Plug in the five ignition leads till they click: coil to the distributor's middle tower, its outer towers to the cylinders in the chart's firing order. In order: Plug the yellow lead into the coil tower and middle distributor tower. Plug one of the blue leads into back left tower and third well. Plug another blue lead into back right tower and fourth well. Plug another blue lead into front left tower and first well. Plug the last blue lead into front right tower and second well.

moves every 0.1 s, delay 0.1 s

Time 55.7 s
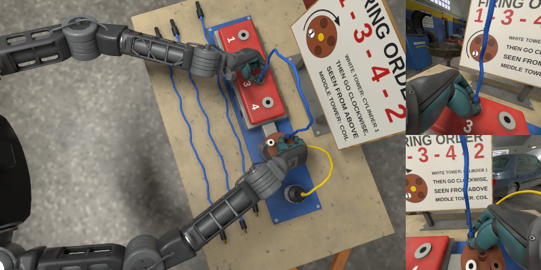C581 R568743285502580559600495504004t516534624i516560626m507545560r490544556e467708205 L548746336553577465441503419006t517468624i515438625m507455563r490457556e419717351

R499501500501500501500
R500502500t503532486 L500498500500500500500t503471488
R500503500 L500499500
hold
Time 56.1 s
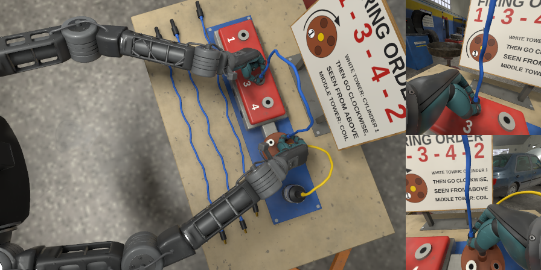C581 R569743285501580559600495504004t515534624i516560626m507545560r490544556e467708206 L548746336552578465441503419007t517468624i515438625m507455563r490457556e419716351

hold
hold
hold
hold
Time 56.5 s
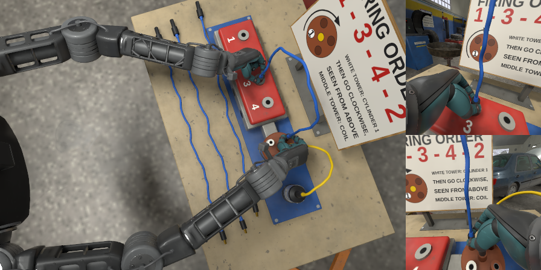C581 R569743285501580559600495504004t515534625i516560626m507545560r490544556e467708206 L548746336552578465441503419007t517469624i515438625m507455563r490457556e419716351

hold
hold
hold
R500500500500500500500
